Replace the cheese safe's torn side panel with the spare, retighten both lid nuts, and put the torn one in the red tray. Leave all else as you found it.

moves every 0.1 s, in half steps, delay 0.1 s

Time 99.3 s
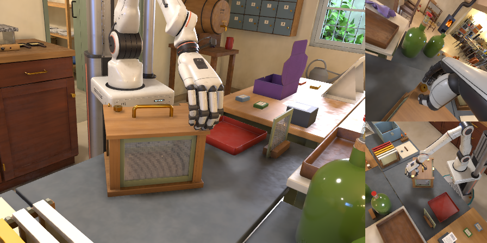C522 R522582459500600500549500413042t521535676i530598678m506599678r482599673l461601655e453463557

R498500500500532502500
R498498500500536502500
R500498500498544502500
R500498500498552502500
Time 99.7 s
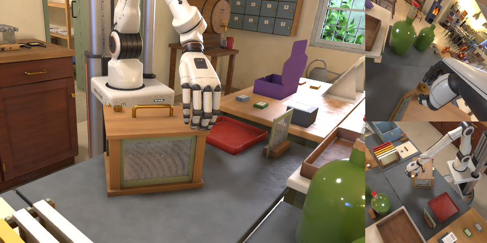C522 R522582459501600501526501403042t521535676i530598678m506599678r482599673l461601655e455463558

R500498498498560504500
R500498498500574504500
R500500498500588502500
R500500500500594502500
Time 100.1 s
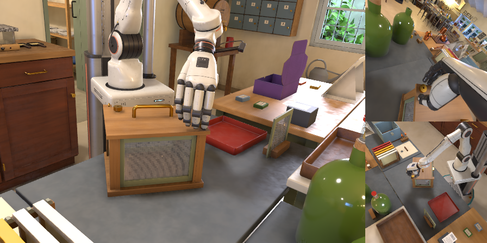C522 R522581458501600500479500402042t521535676i530598678m506599678r482599673l460601655e461465554

R500502500502596504500
R500502500504600504500
R500502500504604502500
R498502500502602502500
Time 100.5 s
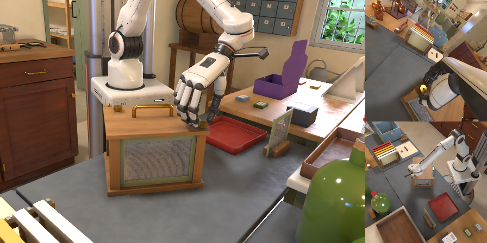C522 R522581457501600499418500442042t521535676i530598678m506599678r482599673l461601655e476473543

R496502500502602502500
R496500500504606500500
R496500500504602500500t500501500r500498500l500499500
R496502500504602500500i500501500r500496500l500496500
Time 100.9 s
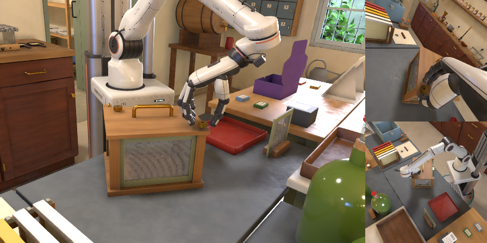C522 R521581457500600499402500518042t521535676i530598678m506599678r482599673l460601655e487487527

R496502500502604498500t501506499i500498500m500499500r500496500
R496500502502602498500t500503500m500497500r500497500
R494500502502598498500t500507500i500492500m500492500r500494500l501495500
R496498502502574498500t500509500i500489500m500489500r500494500l501495500
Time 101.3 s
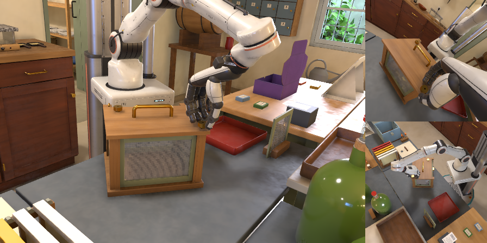C522 R521582457499600499442500582037t522539676i530597678m506598678r482595673l460598655e485497514

R496498502502536496500t500509500i500489500m500489500r500494500l500495500
Rt500504499i500498499m500499499l500496500
Rt501510497i500498498m500500499r500497500l500496500
Rt502517494i500495497m500498498
